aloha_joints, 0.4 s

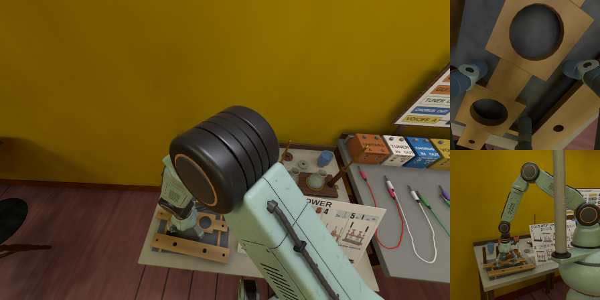R joints -53 44 111 -18 21 -106, 244 376 772, 0 0 -100, -100 8 0, 91, tips 0 -53 146, 46 27 146, -46 26 147. Torso joints 273. Base. Head 6 52. Camera 48 218 1516, 61 6 -79, 10 -99 0
[-0.931, 0.775, 1.930, -0.316, 0.371, -1.843, 0.64, 0.000, -0.053, 0.146, 0.046, 0.027, 0.146, -0.046, 0.026, 0.147, 0.273, 0.000, 0.000, 0.000, 0.104, 0.908]

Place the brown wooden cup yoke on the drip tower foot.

[-0.929, 0.788, 1.927, -0.325, 0.361, -1.836, 0.62, 0.000, -0.049, 0.146, 0.042, 0.025, 0.146, -0.042, 0.024, 0.147, 0.273, 0.000, 0.000, 0.000, 0.104, 0.908]
